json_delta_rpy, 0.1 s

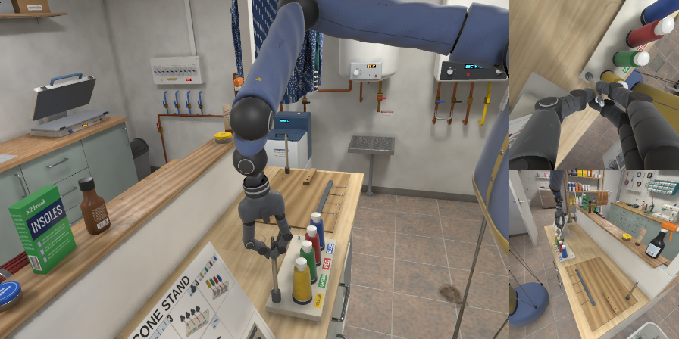R 631 86 1058, -10 -12 -99, -84 -52 15, 0, tips 0 -11 176, 15 12 178, -15 1 174. Base. Camera 376 784 1600, 35 -85 -39, -94 -35 -7

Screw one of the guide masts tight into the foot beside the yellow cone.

{"arm": {"position": {"x": 1.4, "y": -0.3, "z": 0.2}, "rotation": {"roll": -0.1, "pitch": -0.2, "yaw": -11.5}}}
